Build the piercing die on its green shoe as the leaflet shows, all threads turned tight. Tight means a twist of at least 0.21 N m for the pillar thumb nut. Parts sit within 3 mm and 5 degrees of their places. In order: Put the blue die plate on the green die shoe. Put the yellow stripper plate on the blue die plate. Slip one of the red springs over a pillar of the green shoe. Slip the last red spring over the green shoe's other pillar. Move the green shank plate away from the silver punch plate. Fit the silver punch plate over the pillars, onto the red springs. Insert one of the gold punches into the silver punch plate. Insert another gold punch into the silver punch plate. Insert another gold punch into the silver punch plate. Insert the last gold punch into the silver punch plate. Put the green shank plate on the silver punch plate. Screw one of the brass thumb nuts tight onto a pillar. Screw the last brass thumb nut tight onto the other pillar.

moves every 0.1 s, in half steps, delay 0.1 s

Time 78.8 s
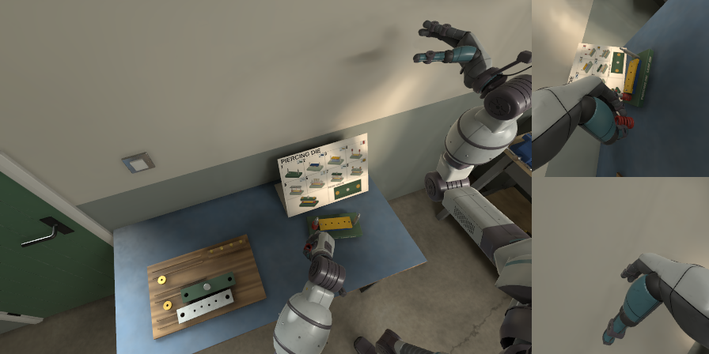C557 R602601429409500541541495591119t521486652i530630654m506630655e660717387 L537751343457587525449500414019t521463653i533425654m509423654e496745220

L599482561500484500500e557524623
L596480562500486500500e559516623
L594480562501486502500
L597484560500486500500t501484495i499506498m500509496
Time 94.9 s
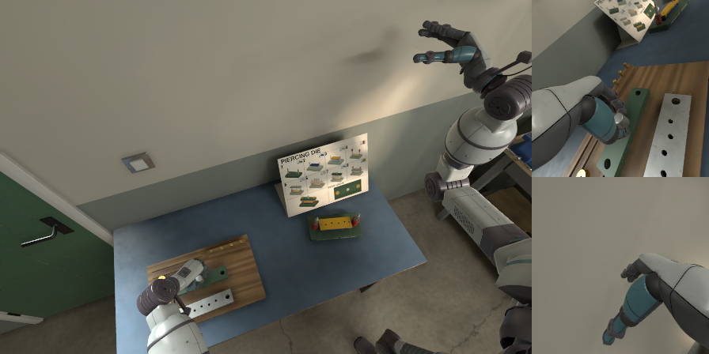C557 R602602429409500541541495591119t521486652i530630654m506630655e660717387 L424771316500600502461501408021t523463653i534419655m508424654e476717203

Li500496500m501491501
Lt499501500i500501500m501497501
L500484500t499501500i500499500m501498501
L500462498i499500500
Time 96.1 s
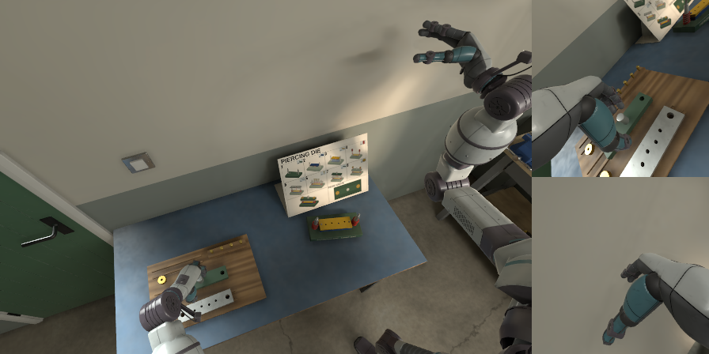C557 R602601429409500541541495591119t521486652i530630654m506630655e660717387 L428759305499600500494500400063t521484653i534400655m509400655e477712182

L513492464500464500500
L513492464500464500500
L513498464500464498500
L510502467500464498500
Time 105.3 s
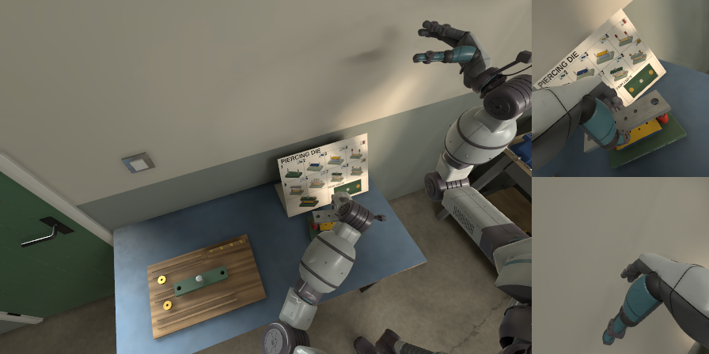C557 R602601429409500541541495591119t521486652i530630654m506630655e660717388 L565752374500600499511499401044t521474653i533411655m510410655e506737260

L500504498
L500502498
L500504498
L500504500
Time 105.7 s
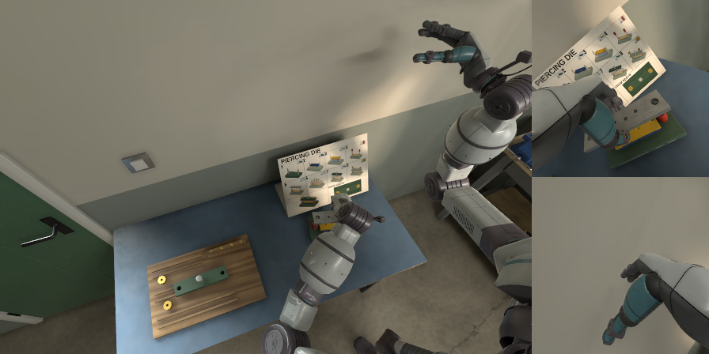C557 R602601429409500541541495591119t521486652i530630654m506630655e660717388 L565754374500600499511499401044t521474653i533411655m510410655e506738259

L500506498
L500504498t505464489
L500504498
L500504500
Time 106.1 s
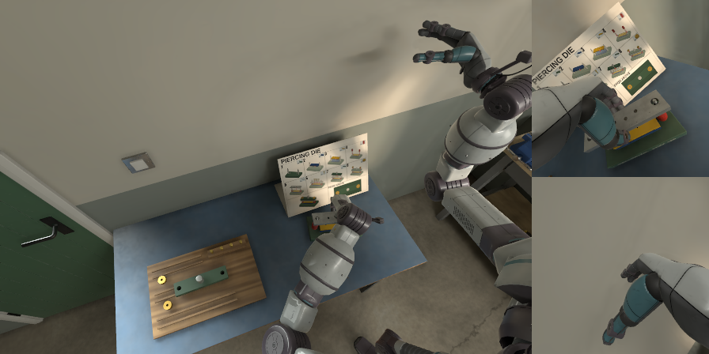C557 R602602429409500541541495591119t521486652i530630654m506630655e660717388 L565757374500600499511499401044t522474653i533410655m510410655e507739258

L500506500
L500506498
L500506498
L500504498
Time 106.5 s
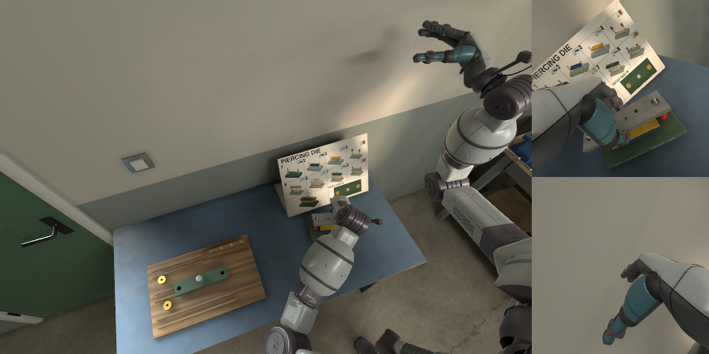C557 R602602430409500541541495591119t521486652i530630654m506630655e660717388 L565759374500600499510499401044t522474653i533410655m510410655e507740258

L500504498
L500504498
L500506498
L500506498
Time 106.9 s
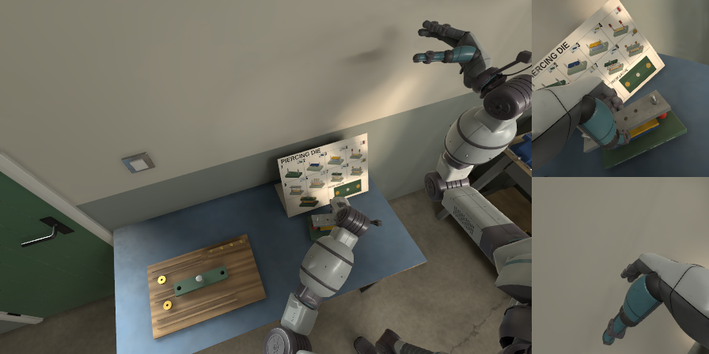C557 R602602429409500541541495591119t521486652i530630654m506630655e660717388 L565762374500600499510499401044t522474653i534410655m510410655e507741257

L500506498
L500504498e499500496
L500504498e499500498
L500504498e499502498
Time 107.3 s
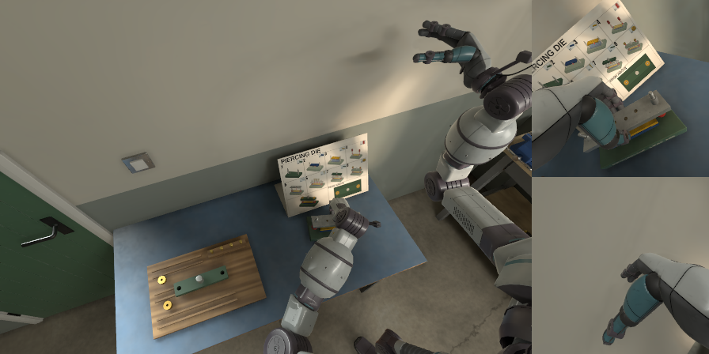C557 R602601429409500541541495591119t521486652i530630654m506630655e660717387 L565764374500600499510499401044t522474653i534410655m510410655e508741256

L502504499e500504498
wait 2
L500498500
L500494500500500500500
hold
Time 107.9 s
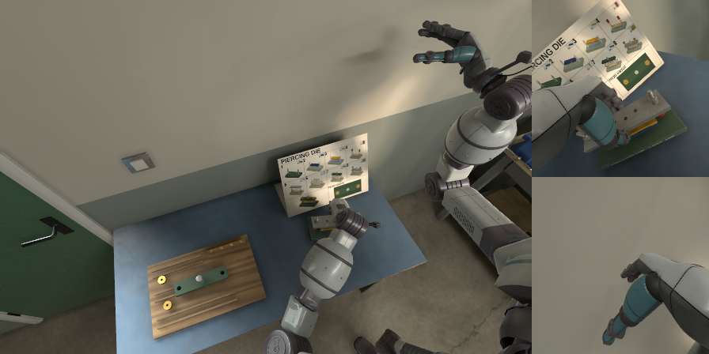C557 R602602429409500541541495591119t521486652i530630654m506630655e660717387 L565765374500600499510499401044t522474653i533410655m510410655e508742256

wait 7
L500500498t502478495i499511498m499511497
Lt500496500i500502500m500502500
Lt500501500i500499500m500499500
hold
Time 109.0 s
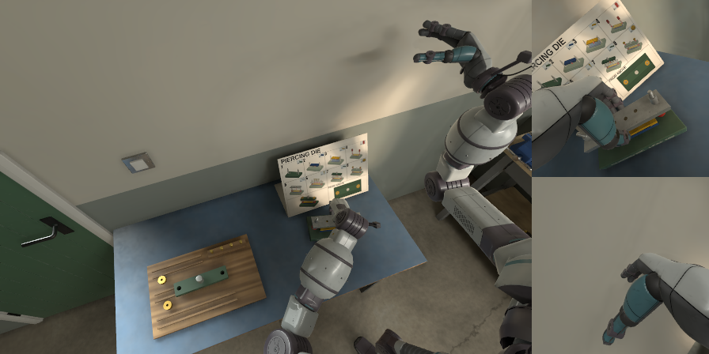C557 R602601429409500541541495591119t521486652i530630654m506630655e660717388 L565765374500600499510499401047t521476654i534409655m510409655e508742256

L500500500t500500499i500499500
Lt500501500m500499500
Lt500504500i500496500m500496500
Lt500506500i500494499m500493499
Lt500504500i500495499m499495499
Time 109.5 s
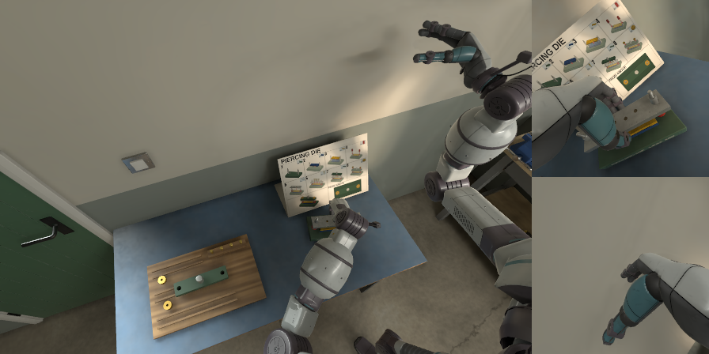C557 R602601429409500541541495591119t521486652i530630654m506630655e660717387 L565765374500600499510499401055t521480653i534405655m510404655e508742256

Lt500501500i500499500m499499500
L500494500t500501500i500499500m499500500
L500478500
L500464500
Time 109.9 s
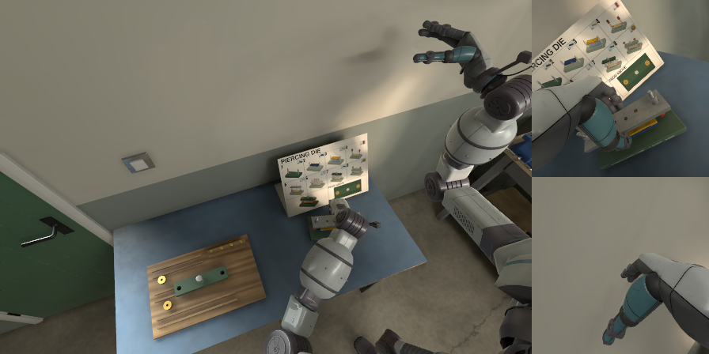C557 R602601429409500541541495591119t521486652i530630654m506630655e660717388 L565763374500600499510499401059t521482653i534403655m509403654e508742256

L500460500
L500468500
hold
L498494500
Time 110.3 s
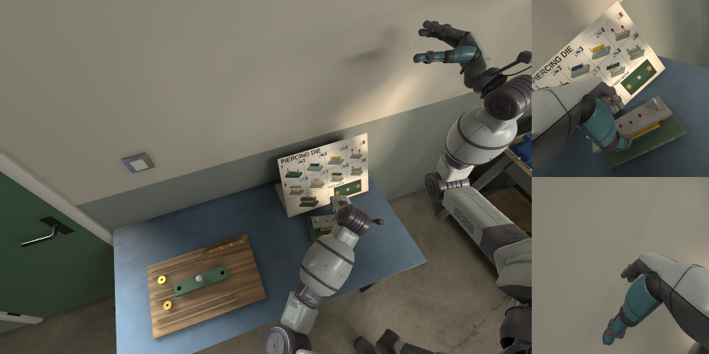C557 R602601429409500541541495591119t521486652i530630654m506630655e660717388 L565757374500600499510499401060t521482653i534402654m509402654e507739258

hold
hold
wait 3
L500502502
hold
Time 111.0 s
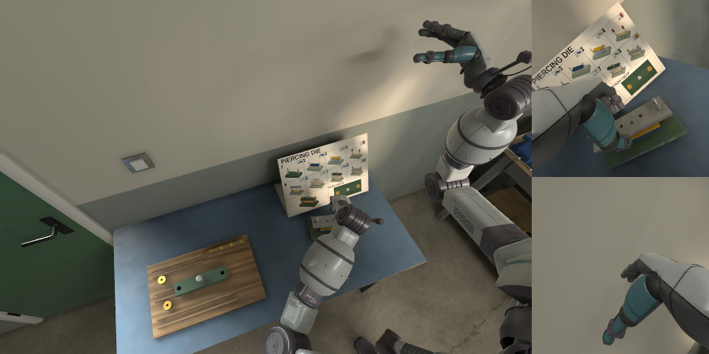C557 R602601429409500541541495591119t521486652i530630654m506630655e660717388 L565757374500600499510499401060t521482653i534402654m509402654e507739258

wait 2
Li500499500
Lt500505501i498493502m499509496
Lt500516502i494481502m498531479
Lt500523500i492478500m499541455
Lt501524498i491477496m501531448
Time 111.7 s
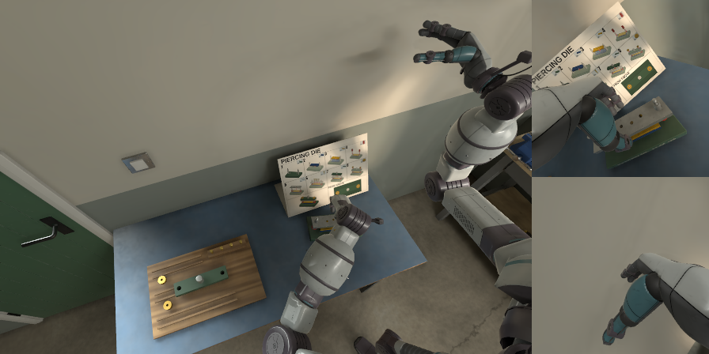C557 R602601429409500541541495591119t521486652i530630654m506630655e660717388 L565757374500600499510499401066t521492655i530389657m507424642e507739258

Lt500517497i493486496m502513462
Lt500510498m501503486
Lm500500493
hold
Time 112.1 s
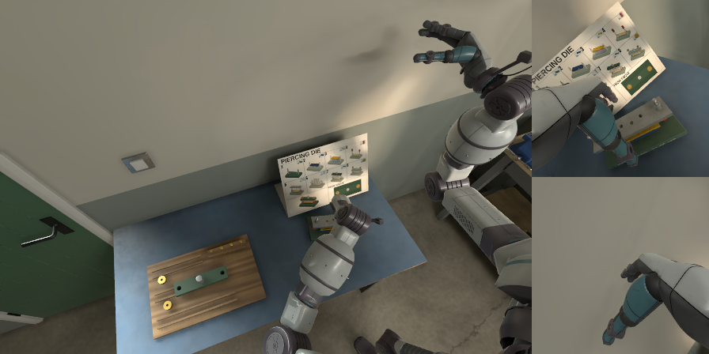C557 R602601429409500541541495591119t521486652i530630654m506630655e660717388 L565757374500600499510499401085t521514652i522371653m509446597e507739258

Lm500500497
hold
hold
L498476500t500498501i499509502
L492452498t500494501i500513502
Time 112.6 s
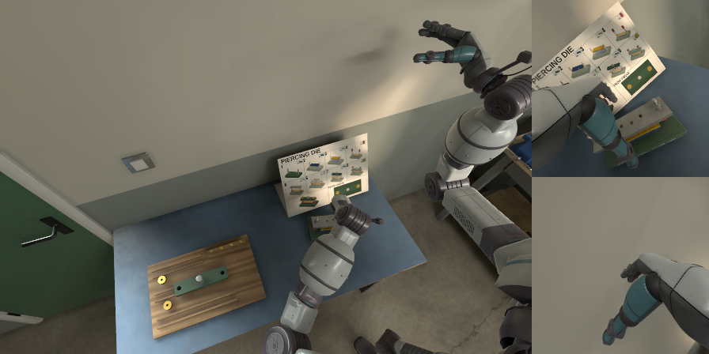C557 R602601429409500541541495591119t521486652i530630654m506630655e660717388 L565757374500600499510499401085t521514652i522371653m508446593e507739259

L473436493500504502500t500491501i500515501
L451444488499510504500t500489501i500512500e459460492
L426464484502518509500t500489501i500511500
L412488481503524513500i500510500
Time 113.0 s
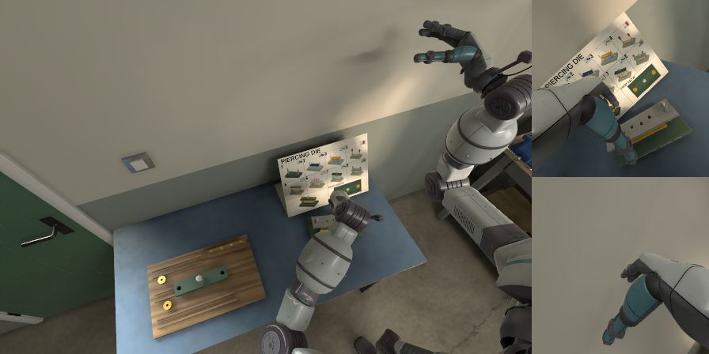C557 R602601429409500541541495591119t521486652i530630654m506630655e660717388 L558745373497600500506500400065t521503655i521389654m508446593e499732257

L401506476503526515500t500496498i500511500
L398510478503526513500t500494499i500511500
L394512477503526513500t500491499i500511500
L394512477503526513500t500490500i501511500
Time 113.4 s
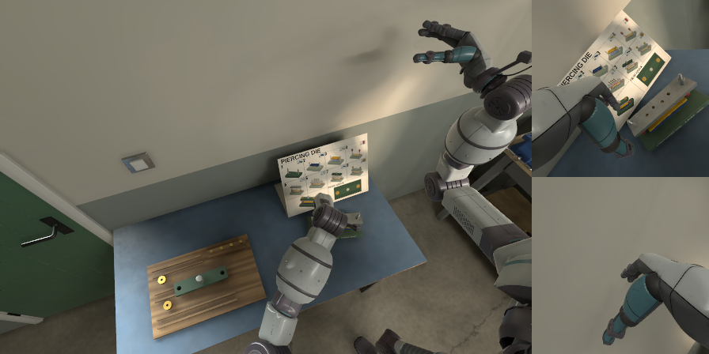C557 R602601429409500541541495591119t521486652i530630654m506630655e660717388 L538746369488599503487502401050t522495653i521402654m508446593e489727243

L394510477503526513500t500489500i501511500
L395510475503524513500t500489500i501511500e462468433
L395512475505524512500t500488500i500504500e465470432
L395512475507526512500t500489500i500504500
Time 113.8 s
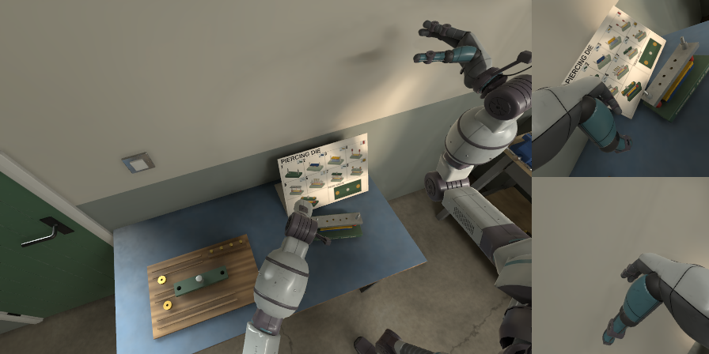C557 R602601429409500541541495591119t521486652i530630654m506630655e660717388 L516748364479597509469502405031t521482653i523416655m509446593e481721230

L395514475508526510500t500490500i500503500
L395510475508524510500t500490500
L393510474508524510500t500498500i500503500m500500499
L395512475510526511500t501488497i502514496m500500497
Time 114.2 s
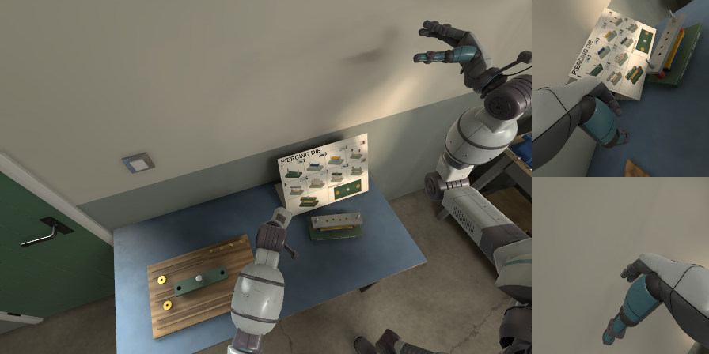C557 R602601429409500541541495591119t521486652i530630654m506630655e660717388 L494751359474595518452504412017t521470653i523419655m509446593e477717217

L393512474510526511500t500499500i500500501m500499500
L397516473507524512500t500497501i500497501m500500501
L409522478507522512500t500497500i500501500m500500501
L424530482506520510500t500499500i500497500m500500501
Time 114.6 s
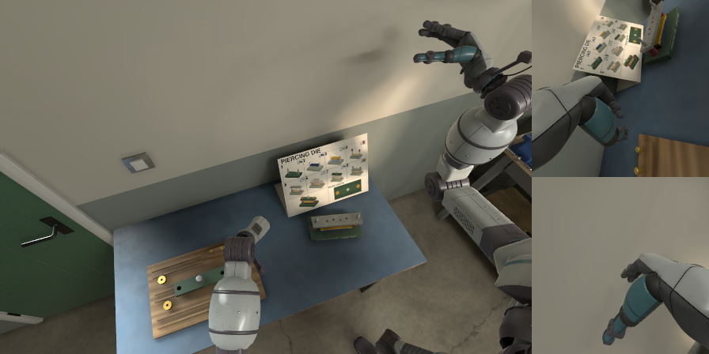C557 R602601429409500541541495591119t521486652i530630654m506630655e660717388 L473753355471591529437504422013t522466653i523421655m509446593e475715209

L453540489505512505500i499497500
L479544495501504502500t499502501i499495501e505508495
L496532499
hold
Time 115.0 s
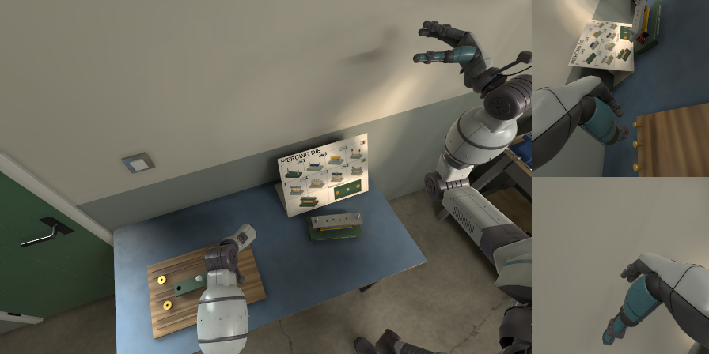C557 R602601429409500541541495591119t521486652i530630654m506630655e660717388 L464761353471590534431505428013t522465653i523419655m509445593e476716208

L500504500
hold
hold
hold
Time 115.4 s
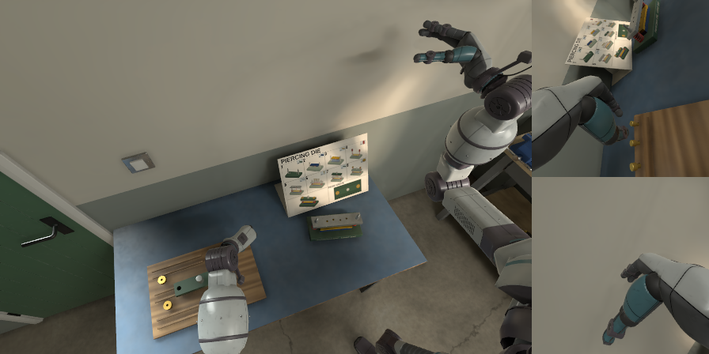C557 R602601429409500541541495591119t521486652i530630654m506630655e660717387 L464762353470589533431504427013t521465653i523419655m509445593e476716208

L500512498
L500524498
L500532498
L500528500
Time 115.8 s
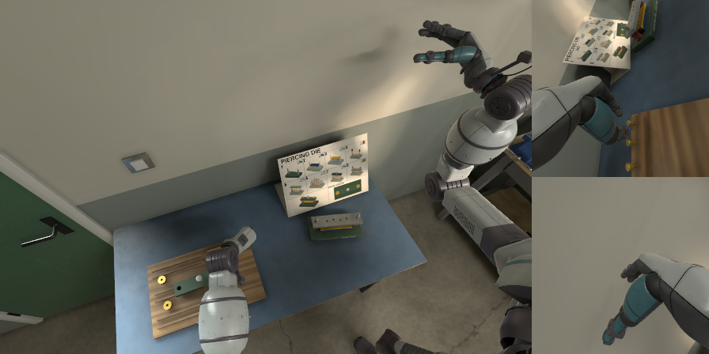C557 R602601429409500541541495591119t521486652i530630654m506630654e660717387 L464766353471590533431504427013t521465653i523419655m509445593e477718208

L500526500
L500522500
L500514500
hold
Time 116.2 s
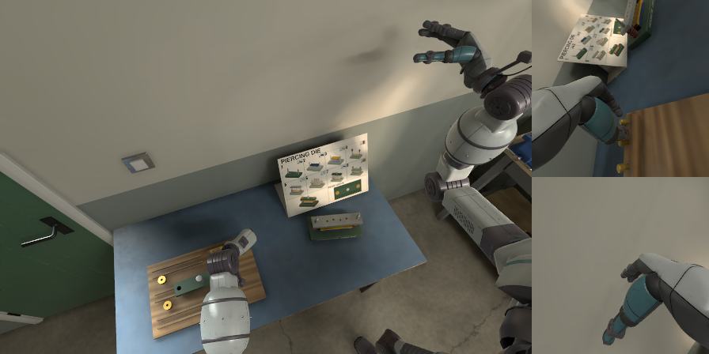C557 R602601429409500541541495591119t521486652i530630654m506630655e660717387 L464770353470590533431504427013t521465653i523419655m509445593e478720208

hold
Lt500497500i500502500
Lt500494500i500505500
Lt500494500
Lt500494500i501505500
Lt500495500i501505500
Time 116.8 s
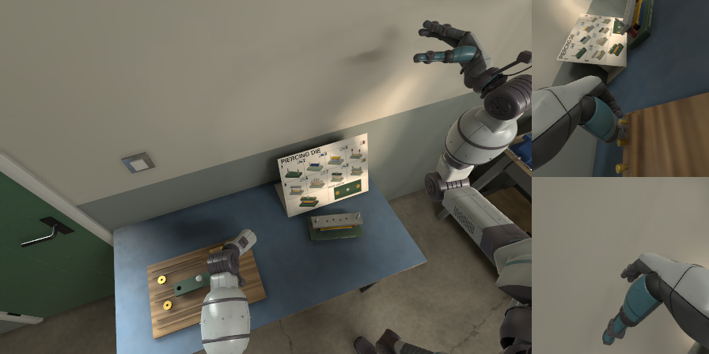C557 R602601429409500541541495591119t521486652i530630654m506630655e660717387 L464770353470589533431504427005t521460653i523423655m509445593e478720208

Lt500495500i501505500
Lt500495500i500505500
Lt500498499i500502499
Lt501495498i501505498m500500498
